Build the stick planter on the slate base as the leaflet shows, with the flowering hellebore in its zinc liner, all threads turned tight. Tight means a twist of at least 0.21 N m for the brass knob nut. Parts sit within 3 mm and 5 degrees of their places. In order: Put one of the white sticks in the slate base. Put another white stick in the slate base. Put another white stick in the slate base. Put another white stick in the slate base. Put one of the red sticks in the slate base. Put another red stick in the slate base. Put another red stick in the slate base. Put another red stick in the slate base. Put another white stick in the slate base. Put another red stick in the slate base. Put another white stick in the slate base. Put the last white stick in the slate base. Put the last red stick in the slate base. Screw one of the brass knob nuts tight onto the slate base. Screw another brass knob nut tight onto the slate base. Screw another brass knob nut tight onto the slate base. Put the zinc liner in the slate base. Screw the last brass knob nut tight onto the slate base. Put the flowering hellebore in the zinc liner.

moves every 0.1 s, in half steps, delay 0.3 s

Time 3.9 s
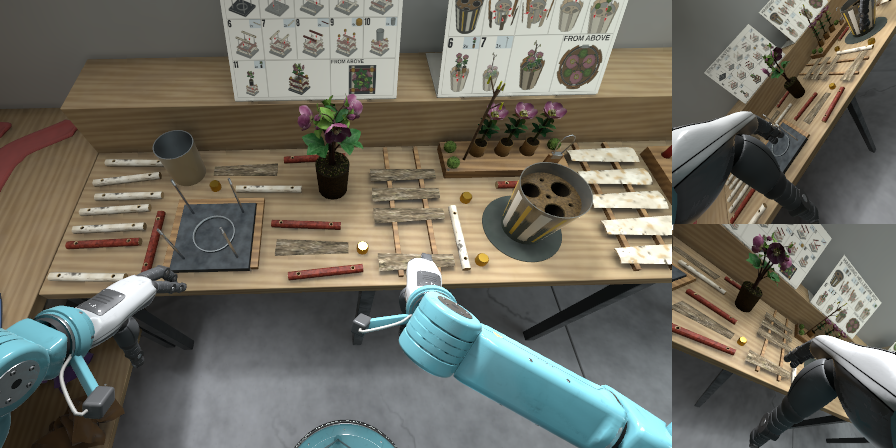C559 R530648301500600500527500596096t515488623i521606624m504606625e587608240 L432634288500600500473500404096t515512623i521394624m504394625e402606199

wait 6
L499500502
Re501506503 L499502502e497506503
Le497506503
hold
hold
hold
hold
L497500501
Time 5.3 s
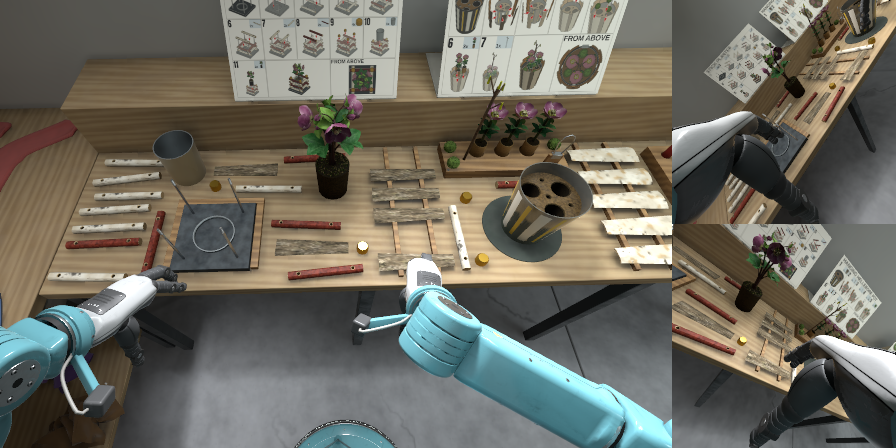C559 R530648301500600500527500596096t515488623i521606624m504606625e587609240 L431634288500600500473500404096t515512623i521394624m504394625e401607200

hold
L499502502
hold
L500500500
hold
hold
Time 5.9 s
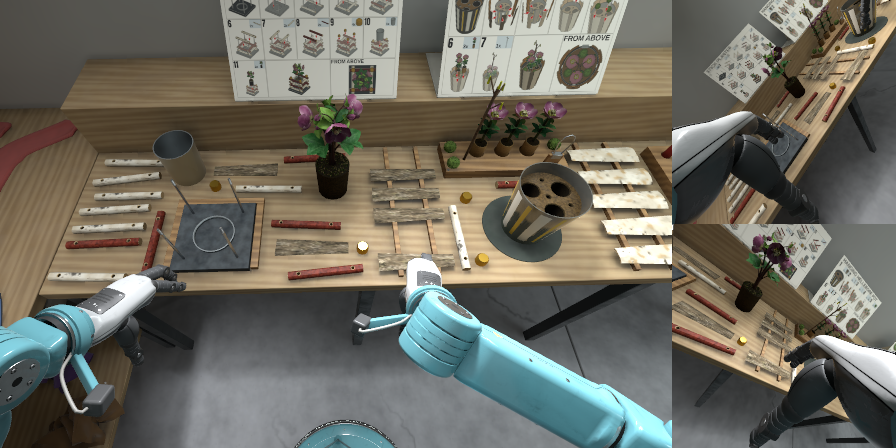C559 R530648301500600500527500596096t515488623i521606624m504606625e587609240 L431634288500600500473500404096t515512623i521394624m504394625e401607200

R525500494500508500500t500501500i500499500m500499500 L512502521t500499500i500501500m500501500
R555498487500516500500t500506501i500494501m500493500 L526506547t500494501i500506501m500507500
R591498482500526500500t500511501i500489501m500488500 L544508576t500489501i500511501m500512500
R616498476500534500500t500515501i500486501m500488500 L558510598t500485501i500514501m500512500
R630498472500538500500t500513500i500488500m500488500e573498453 L568510605t500487500i500512500m500512500
R632496473501540498500t500512500i500489500m500488500e573492453 L578512600t500488500i500511500m500512500
R632496471501540498500t500513500i500489500m500488500e568488449 L593512588t500487500i500511500m500512500
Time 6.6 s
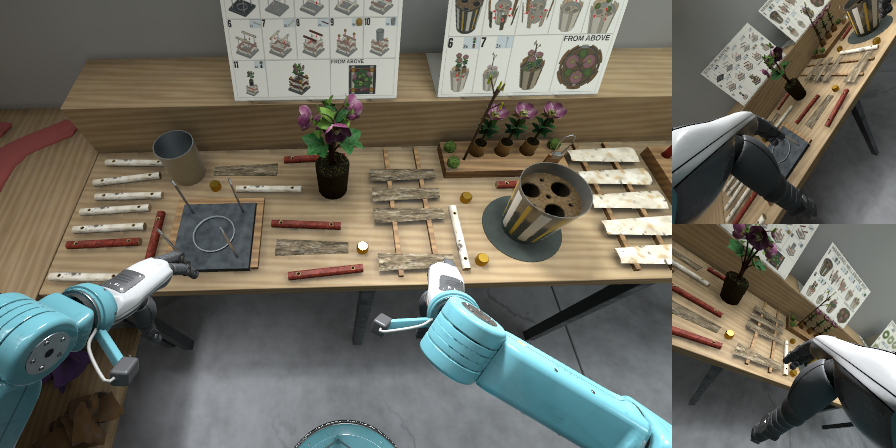C559 R541647299500600500537500593090t515494624i521599625m504600625e593609236 L436636297500600500473500404090t515506624i521401625m504400625e401610212

R632496471501540498500t500513500i500488500m500488500e563482445 L605510578t500487500i500512500m500512500
R632496471501540498500t500511500i500488500m500488500e558478446 L616510556503502497500t500489500i500512500m500512500
R632496471501540498500t500510500i500488500m500488500e554476447 L625510536t500490500i500512500m500512500
R632496471501540498500t500508500i500494500m500495500e549472449 L630510515t500492500i500506500m500505500
R632498471500540500500t500502500i500496500m500495500e544470452 L632508496503502499500t500498500i500504500m500505500
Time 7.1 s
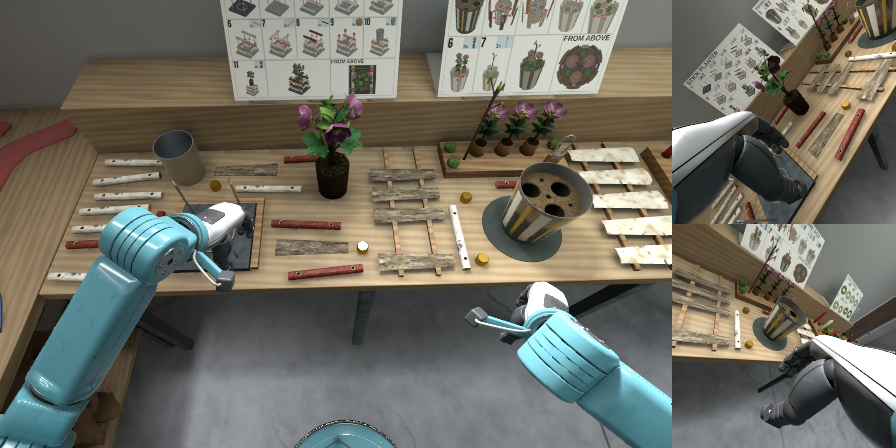C559 R577646291501600501568499573051t515514624i521580626m504581625e612607222 L459639322500600499473499404051t515486624i521420626m504419625e413617245

R632496471500540500500t500503500i500498500m500497500e541468455 L630506479t500497500i500502500
R632496471499538497500t500506499i500493499m500496499e535468459 L627506467t500494498i500507498m500504499
R632496471499538497500t500501500i500499500m500499500e531468466 L627504463503502499500t500499500i500501500m500501500e575504511
R632496473501540498500t500501500e527468471 L627504461t500500501e555488531
R632496473501540498500t500498500 L625504460503502499500t500502501e545474549
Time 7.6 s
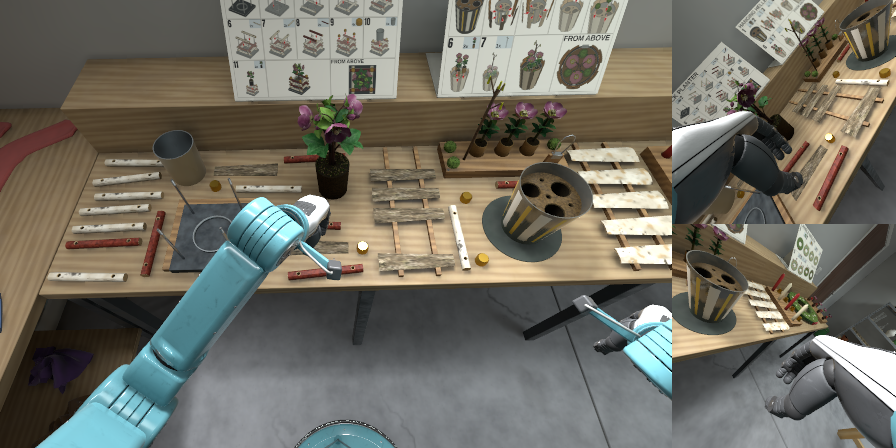C559 R612645283501600501590499543030t515524625i521569626m504569625e626599208 L493641325500600501472501404030t515476625i521431626m504431625e438623255

R632496473501540498500 L621506461e557472545
R630496470501540498500 L618506462501500498500e578482520
R630496470501538498500 L612504464e587488500
R630496472499538497500 L588502471501502498500e568488493
R621496473499536497500 L559502482e542486501
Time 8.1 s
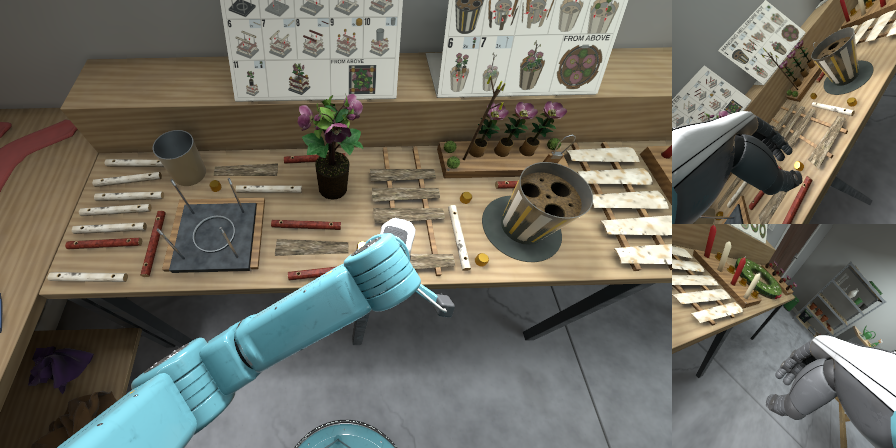C559 R652644275502600500600498504027t515526624i521567626m504568625e633590200 L530643314500600503471503404027t515474625i521433626m504432625e460618265

R591496482501528496500 L528502493e518492504
R559498488501518498500 L507500498e503498503
R530498493499508497500
hold
hold
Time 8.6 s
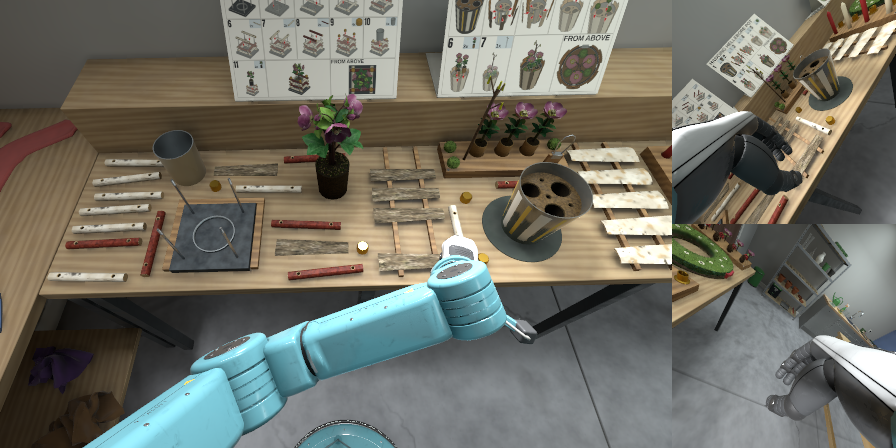C559 R680643268503600499597497475027t515525624i521567626m504568625e633588205 L547643309501600503471503404027t515474625i521433626m504432625e471616264

hold
R499500502
hold
Re503506499 L500498500e501510503
Re506512496 Le503516505
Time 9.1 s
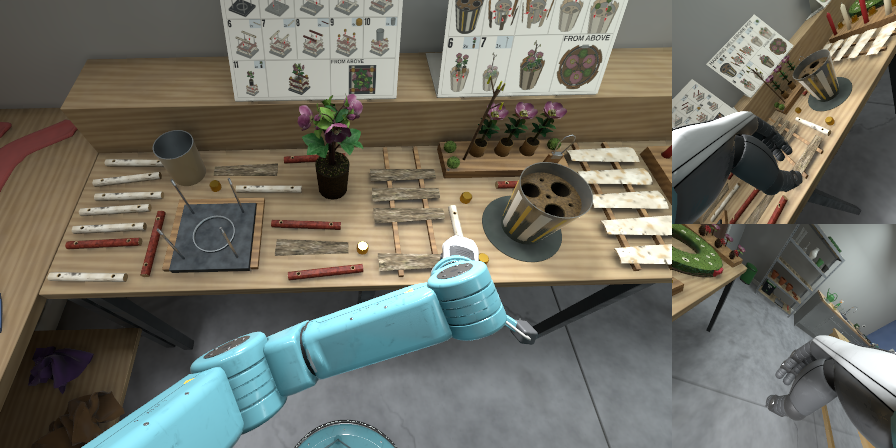C559 R684643267504600499596496471027t515525624i521567626m504568625e633588206 L547643309501600503470503405027t515474625i521433626m504432625e470616265

R500498500e506516496 Le504520508
Re506516496 Le506520508
Re508520496 Le508524509
Re508522496 L500498500e509528511
Re510524497 Le510530514
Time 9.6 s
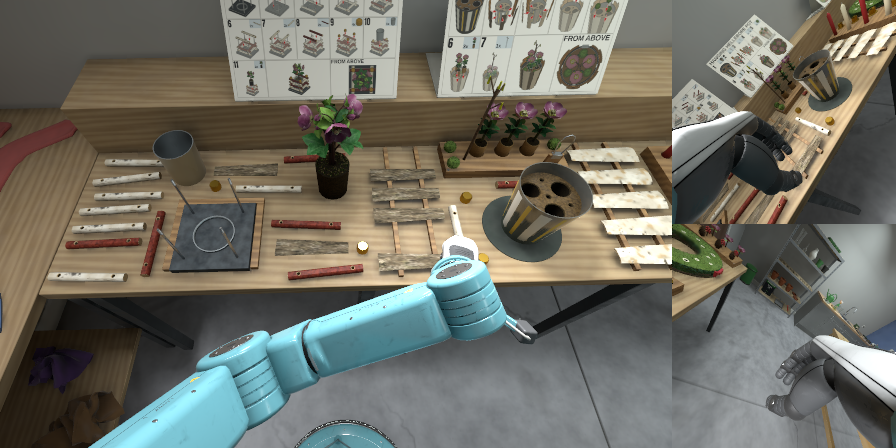C559 R684643267504600498596496471027t515525624i521567626m504568625e634591206 L547643309502600503470503405027t515474625i521433626m504432625e471619266

Re510526497 Le510530514
Re509526499 Le513530513
Re509526499 Le513530513
Re509526499 Le514530515
Re508528501 Le514530515
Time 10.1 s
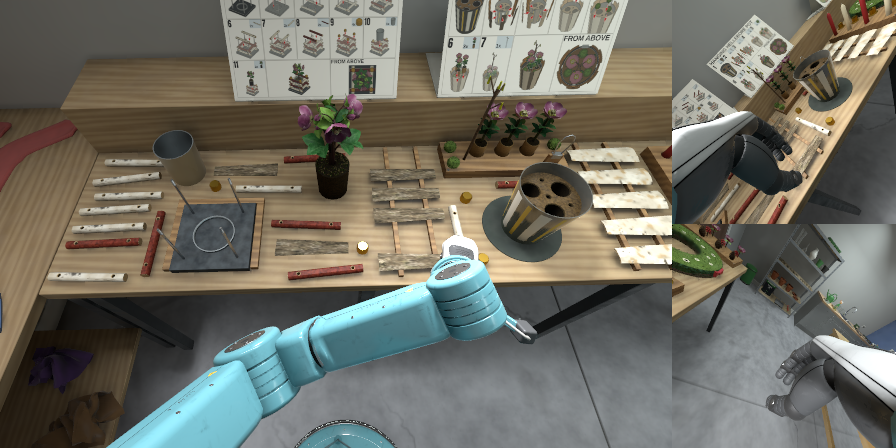C559 R684643267504600499596496471027t515525624i521567626m504568625e636596205 L547643309502600503470504405027t515474625i521433626m504432625e473626269

Re508528501 Le516528516
Re508528503 Le516528516
R500500500e506526502 Le514526513
Re506522502 L500502500e513522513
Re504520501 Le511518512
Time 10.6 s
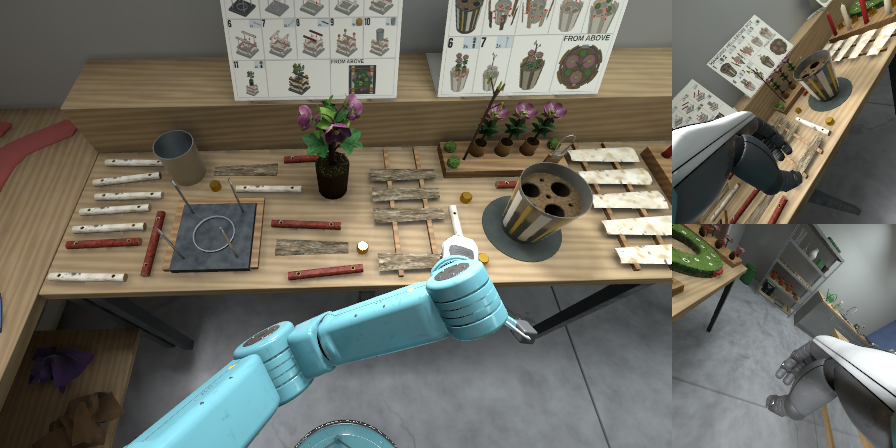C559 R684643267504600499596496471027t515525624i521567626m504568625e638603205 L547643309502600503470504405027t515474625i521433626m504432625e477634273

R500502500e503516503 Le509514510
Re501512503 Le506510506
hold
Re502506501 L500502500e502506501
hold
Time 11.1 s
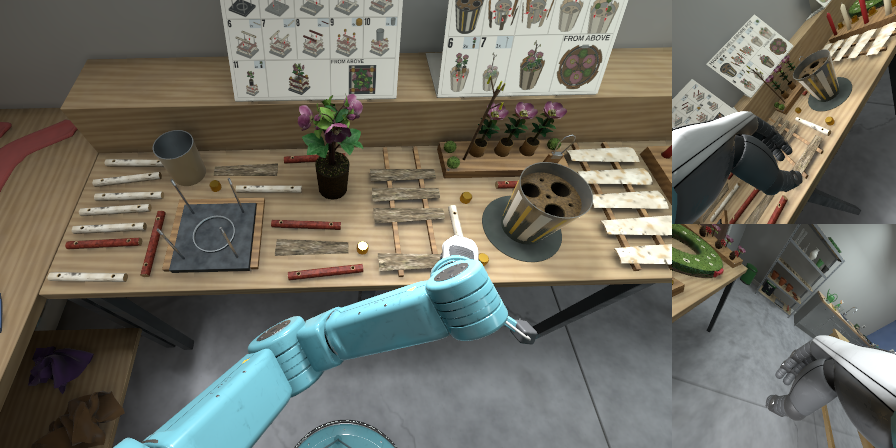C559 R684643267504600498596496471027t515525624i521567626m504568625e640610205 L547643309502600503470504405027t515474625i521433626m504432625e481640276

hold
hold
hold
R500502500
Le482482528
Le465462554
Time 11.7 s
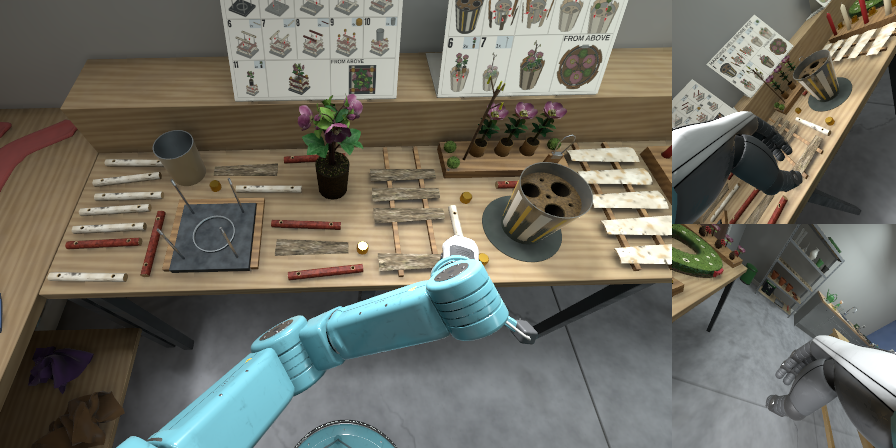C559 R684643267504600499596496471027t515525624i521567626m504568625e640610205 L547643309502600503470504405027t515474625i521433626m504432625e482640276

Le462448563
Le463442559
Le467434554
Le471428549
Le474424544
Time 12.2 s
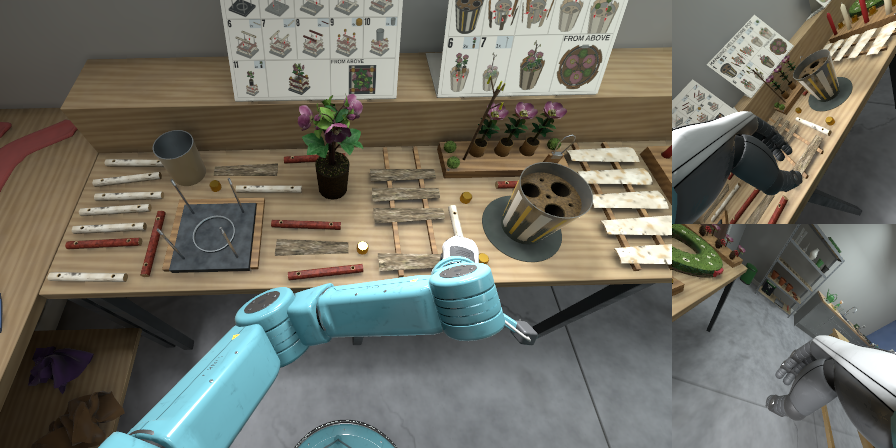C559 R684643267504600498596496471027t515525624i521567626m504568625e640611206 L547643309501600504470504405027t515474625i521433626m504432625e474630288

Le479420537
Le485414531
Le487410525
Le492430516
hold
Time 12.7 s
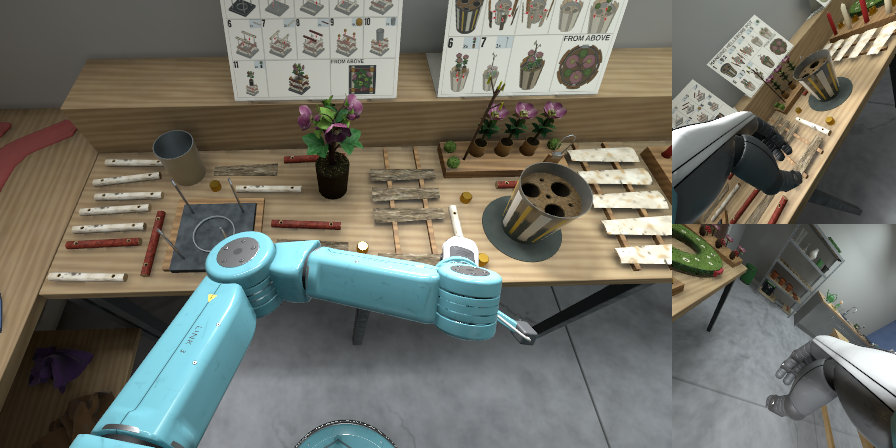C559 R684643267504600498596496471027t515525624i521567626m504568625e640611206 L547643309501600504471504405027t515474625i521433626m504432625e469614298

hold
hold
R500498500 L500498500
hold
Re502508501 L500498500e501504504
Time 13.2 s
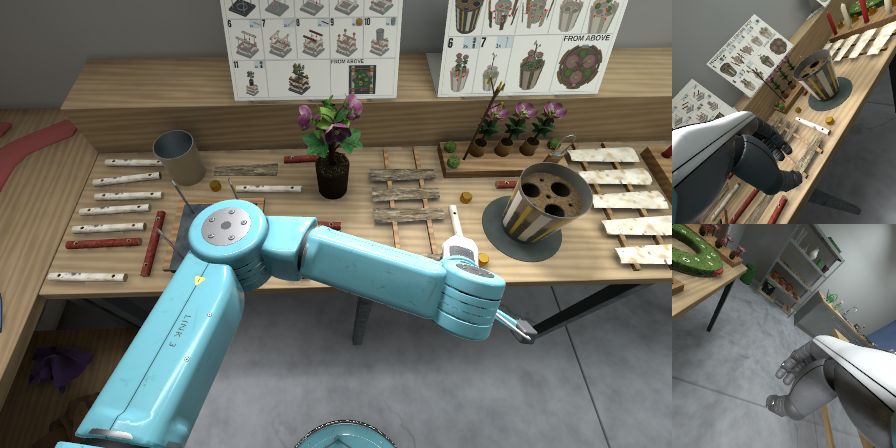C559 R684643267504600498596496471027t515525624i521567626m504568625e640611206 L547643309501600503471503404027t515474625i521433626m504432625e467600302

R500500500e504516501 Le502510507
Re505522504 Le504516508
Re504522506 Le506518508
Re506526506 Le506520508
Re506528508 Le505520510
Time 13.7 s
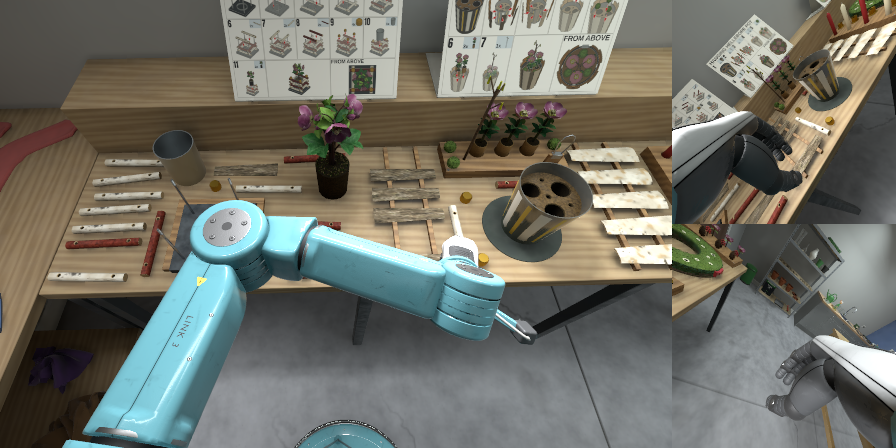C559 R684643267504600498596496471027t515525624i521567626m504568625e640612206 L547643309501600503471503405027t515474625i521433626m504432625e468601302

Re506528508 Le508520509
Re506526508 Le508520509
Re506522508 Le506518508
R500502500e505512504 L500500500e506514506
Re504504499 L500502500e504512506
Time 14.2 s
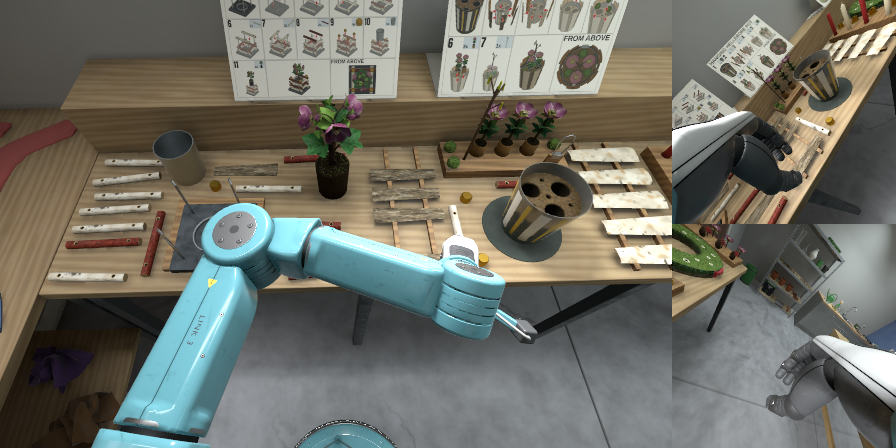C559 R684643267504600499596496471027t515525624i521567626m504568625e642621208 L547643309501600503470503405027t515474625i521433626m504432625e469608305

Le503508503
hold
hold
hold
hold
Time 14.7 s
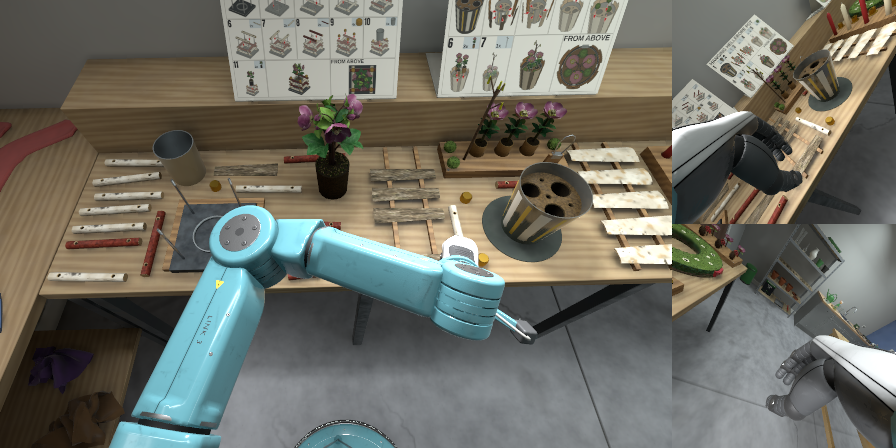C559 R684643267504600498596496471027t515525624i521567626m504568625e643623209 L547643309501600503470503405027t515474625i521433626m504432625e470610306

B501502501
B503508504
B507517508
B512526513
B515535517
B518543521
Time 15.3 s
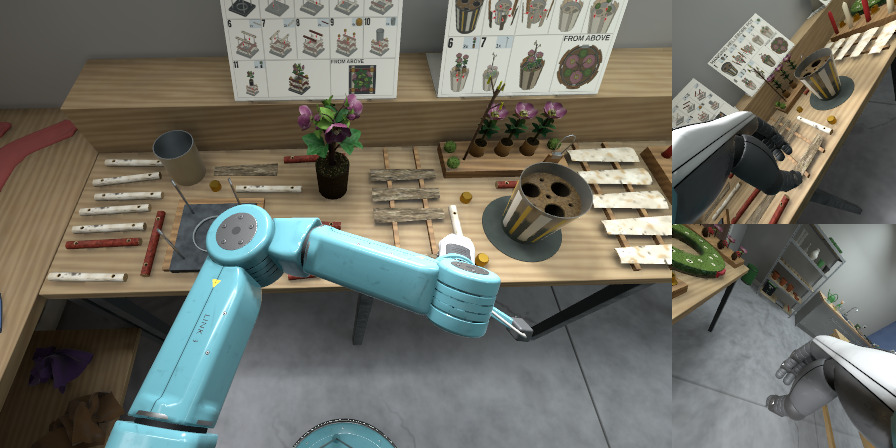C559 R681643271504600499596496472027t515525624i521567626m504568625e640622213 L543643311501600503472504404027t515474625i521433626m504432625e466610308

B520549524
B522554526
B524557528
B525559529
B525560529
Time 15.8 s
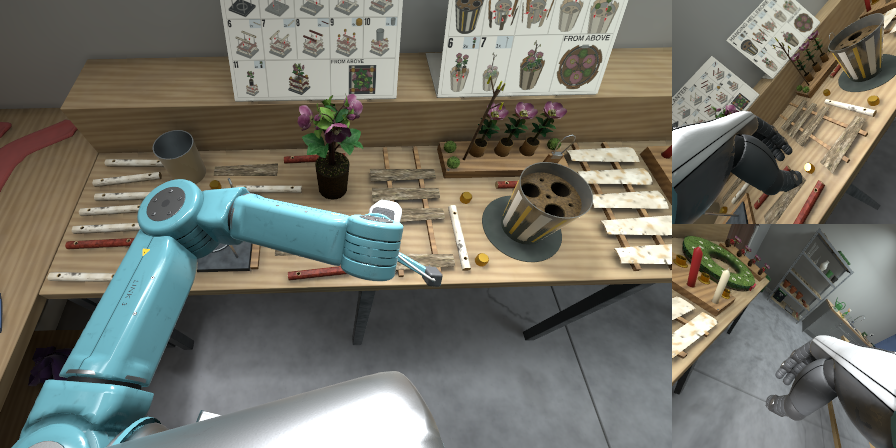C559 R656643299504600499598496480027t515525624i521567626m504568625e623623233 L516643328501600503479503402027t515474625i521433626m504432625e444610318

B525560529
B524558528
B522554527
B520549524
B518543521
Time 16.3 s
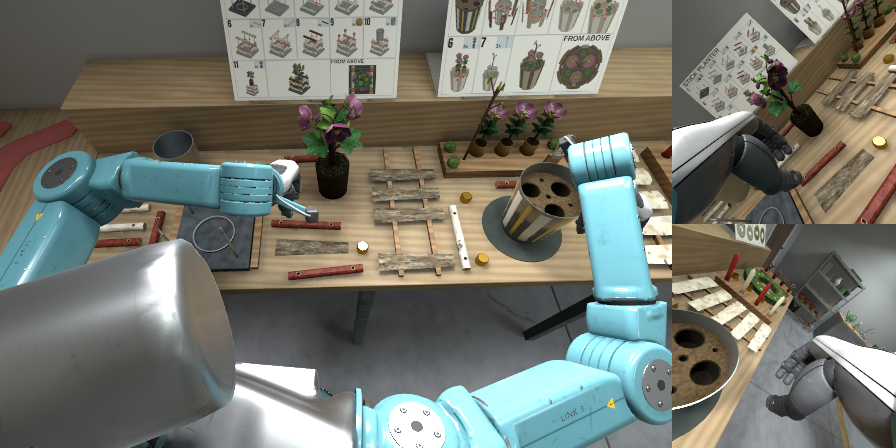C559 R615643337504600499599496491027t515525624i521567626m504568625e590623268 L472643350501600503490503401027t515474625i521433626m504432625e402610331

B515535517
B511527513
B508518509
B504509505
hold
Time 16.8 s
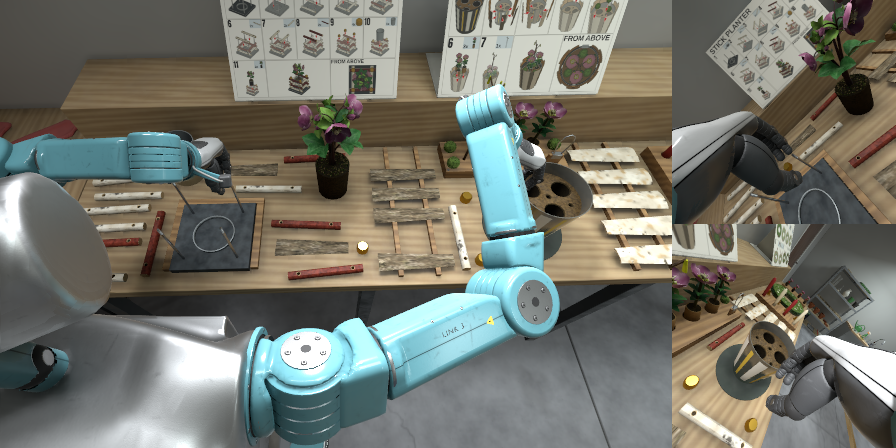C559 R582643361505600499600495499027t515525624i521567626m504568625e561623292 L438643362501600503498503400027t515474625i521433626m504432625e368610338

hold
L503500499
hold
hold
hold
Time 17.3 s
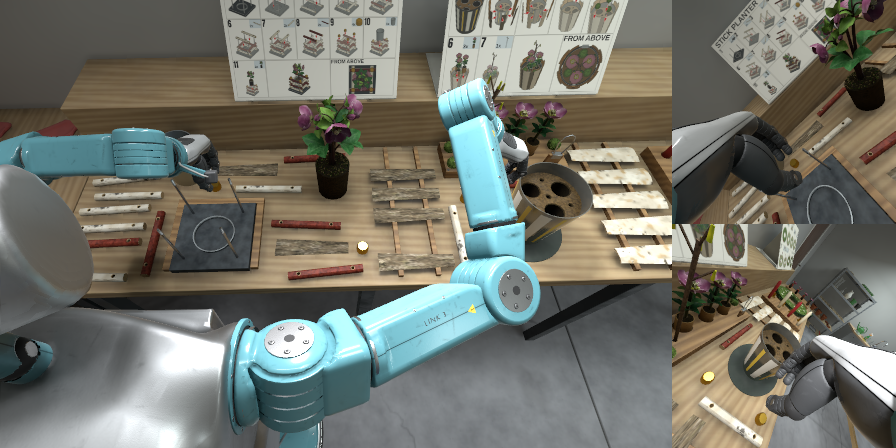C559 R578643364504600500600496500027t515525624i521567626m504568625e555623296 L434643363500600503499503400027t515474625i521433626m504432625e362610339

R500504500 L503500503
R498524499 L511500517e508486501
R499550497 L524504534e519474500
R499584496 L545514555e538484500
R499610496 L558528571
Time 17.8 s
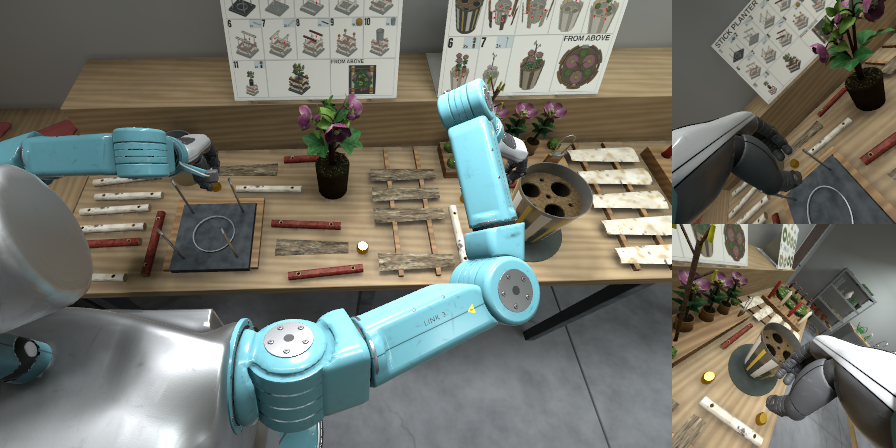C559 R577644364504600500600496500027t515525624i521567626m504568625e555623296 L434643364500600503500503400027t515474625i521433626m504432625e362610339

R499620496500502500500 L557552574
R497614497 L553572569
R497590497 L544590557503502499500
R499560497502500501500 L536600548
R499530497 L533600541
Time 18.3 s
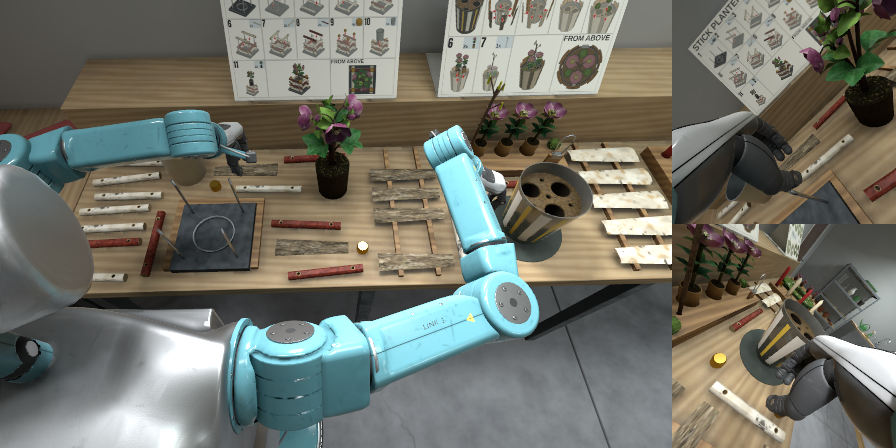C559 R577673363504600499600496499027t515525624i521567626m504568625e556630290 L448654382500600502500502400027t515474625i521433626m504432625e377612339

L528594535
L523572527
L515548518
L508524509
L501508503502500501500
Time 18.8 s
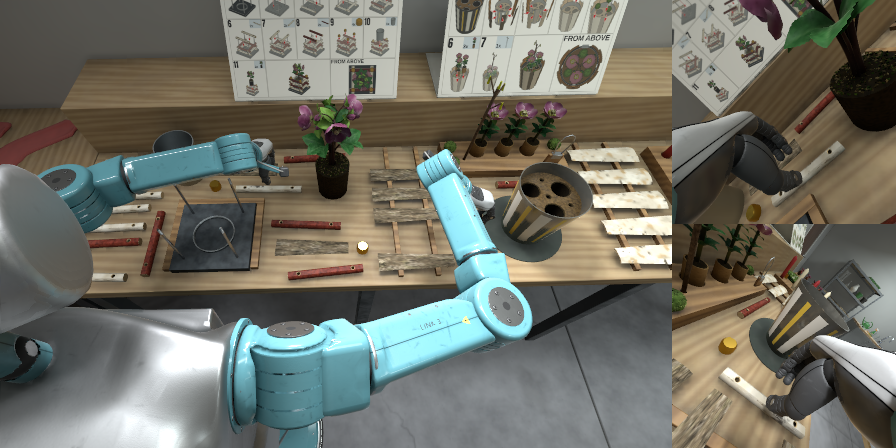C559 R577681363504600500600496499027t515525624i521567626m504568625e555632289 L456676392500600503499503400027t515474625i521433626m504432625e388623335

hold
L500500500
hold
hold
L498520506
L496538511
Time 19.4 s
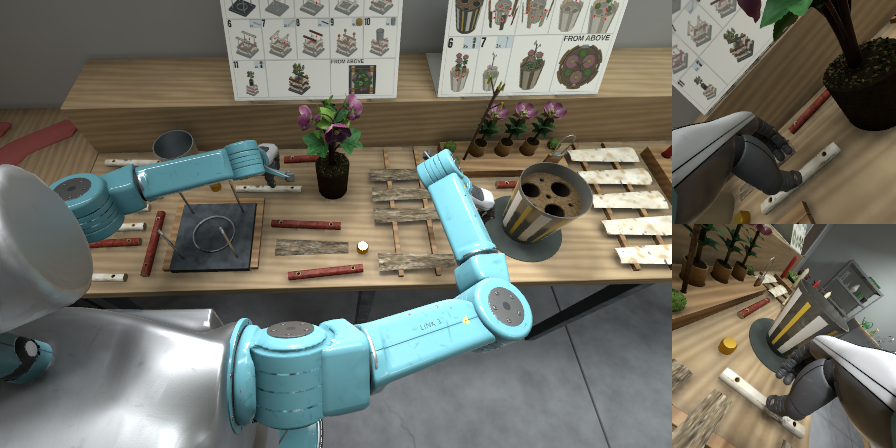C559 R577681363504600500600496499027t515525624i521567626m504568625e555632289 L458681394500600504499504400027t515474625i521433626m504432625e392626333

L496546513500498500500
L497544509
L501538504501500498500
L501532503
L499518502
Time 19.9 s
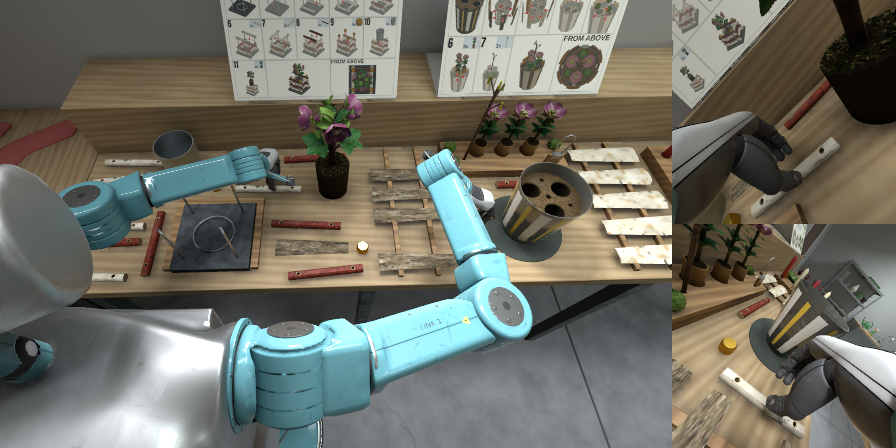C559 R576681363504600500600496499027t515525624i521567626m504568625e555632289 L457688396500600504499504400027t515474625i521433626m504432625e394629332

hold
hold
L501486498
L501470498
L499454496
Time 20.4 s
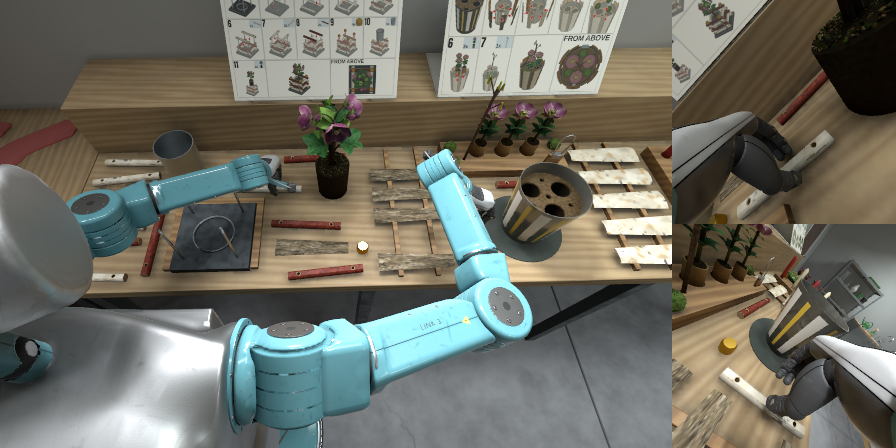C559 R576681363504600500600496499027t515525624i521567626m504568625e555632289 L457694397501600504499504400027t515474625i521433626m504432625e396632330

L499448491e484470516
L501454490499500502500
L501468490
L500484494
hold
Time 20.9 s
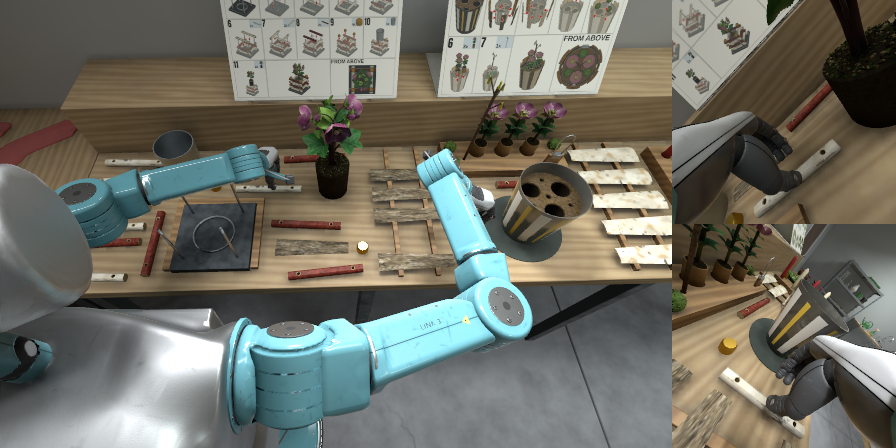C559 R576681363504600500600496499027t515525624i521567626m504568625e555632289 L457683395500600504499504400027t515474625i521433626m504432625e393627333

L500500500
hold
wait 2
L500520506500498500500
L501538511
L501546511
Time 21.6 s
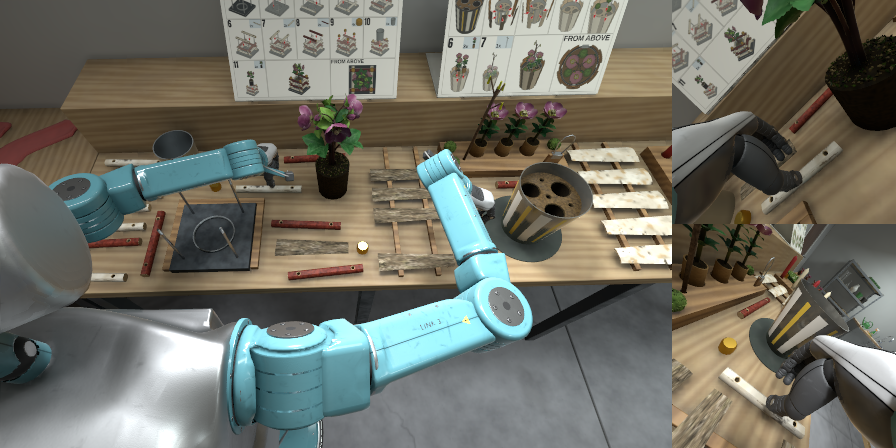C559 R576681363504600500600496499027t515525624i521567626m504568625e555632289 L457681394500600504499504400027t515474625i521433626m504432625e392626333

L499544508
L501538504
L499530502
L500518500
hold
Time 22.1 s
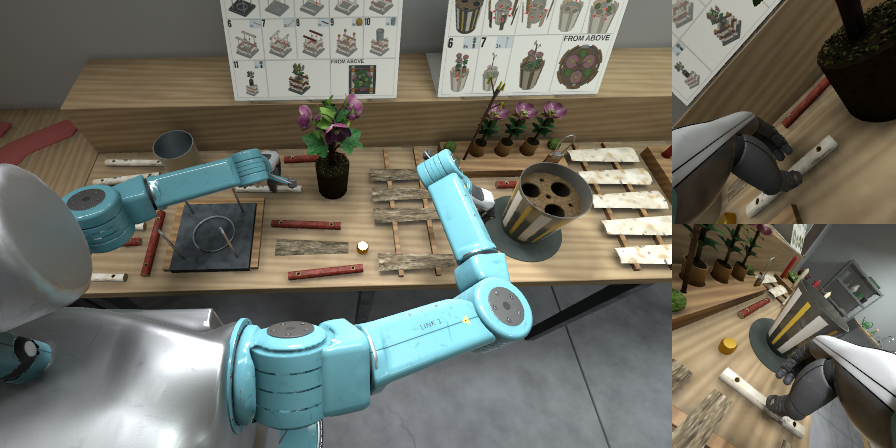C559 R576681363504600500600496499027t515525624i521567626m504568625e555632289 L457691396500600504500504400027t515474625i521433626m504432625e396630330

hold
L500500500
hold
L500504500
L500508500
L500510500
L500510500
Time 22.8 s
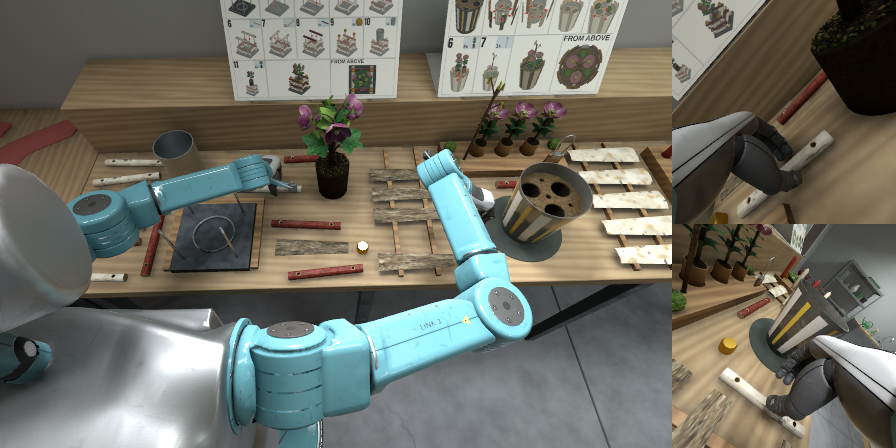C559 R577681363504600500600496499027t515525624i521567626m504568625e555632289 L457694396500600504500504400027t515474625i521433626m504432625e397632329

L500510500
L500500500
hold
hold
hold
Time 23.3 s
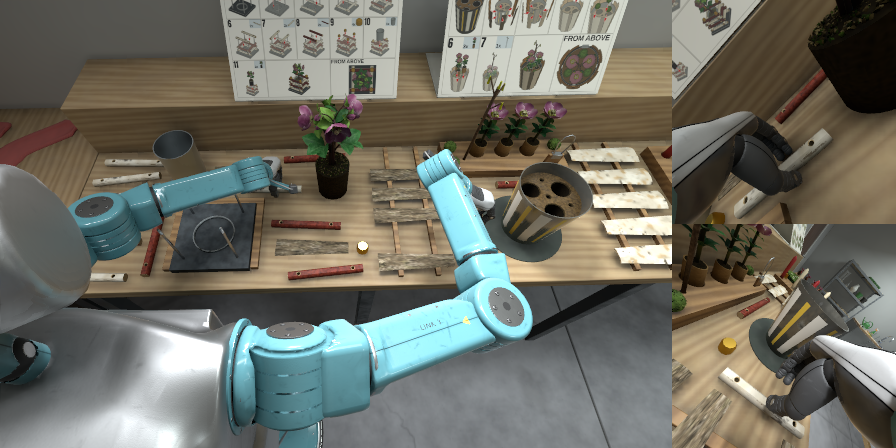C559 R576681362504600500600496499027t515525624i521567626m504568625e555632289 L457695396500600504500504400027t515474624i521433626m504432625e398633328

hold
hold
R501522503500498500500 L500502500501500498500t500494500i500506500m500505500
R503544503500494500500
R501552503 Lt500494500i500506500m500505500
